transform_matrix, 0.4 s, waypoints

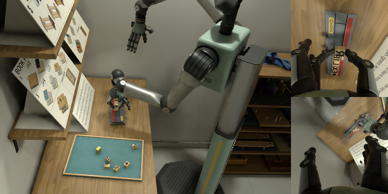R 546 0 426, 0 0 -100, 0 100 0, 126, tips 0 -75 145, 23 74 147, 0 74 147, -23 74 147. L 541 211 76, 0 0 -100, 73 68 0, 23, tips 0 22 145, 23 -78 145, 0 -18 146, -23 -79 145. Base. Camera -262 1307 1205, 38 -70 -61, -84 -54 9
right matrix: -1.000 0.001 -0.002 0.546 0.001 1.000 -0.001 0.000 0.002 -0.001 -1.000 0.426; gripper: 0.126; thumb: 0.000 -0.075 0.145; index: 0.023 0.074 0.147; middle: 0.000 0.074 0.147; ring: -0.023 0.074 0.147
left matrix: -0.679 0.735 0.001 0.541 0.735 0.679 -0.003 0.211 -0.003 -0.001 -1.000 0.076; gripper: 0.023; thumb: 0.000 0.022 0.145; index: 0.023 -0.078 0.145; middle: 0.000 -0.018 0.146; ring: -0.023 -0.079 0.145
base: 0.000 0.000 0.000

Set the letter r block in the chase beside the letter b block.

right matrix: -1.000 0.001 -0.003 0.545 0.001 1.000 -0.002 0.001 0.003 -0.002 -1.000 0.426
left matrix: -0.647 0.763 0.000 0.541 0.763 0.647 -0.004 0.201 -0.003 -0.002 -1.000 0.075; gripper: 0.008; thumb: 0.000 0.011 0.141; middle: 0.000 -0.001 0.139; ring: -0.023 -0.078 0.145
